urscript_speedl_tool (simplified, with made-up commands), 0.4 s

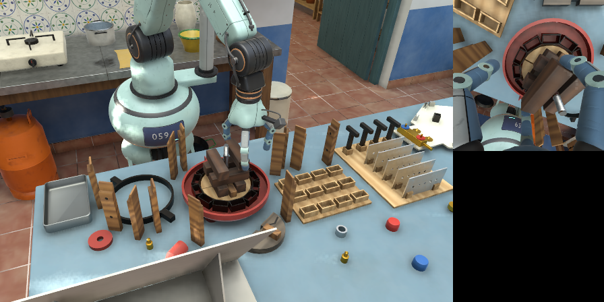R 55 544 748, 1 100 0, -93 1 -35, 103, tips 0 -56 147, 56 26 147, -55 26 147. Base. Camera 687, 0 59 81, 100 -1 0

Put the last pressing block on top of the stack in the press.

speedl(in_tool([-0.002, 0.001, 0.006, 0.00, 0.00, 0.00]), a=5)
rq_move(96)
set_thumb([0.000, 0.000, 0.000])
set_index([0.000, 0.000, 0.000])
set_middle([0.000, 0.000, 0.000])
set_base([0.000, 0.000, 0.000])
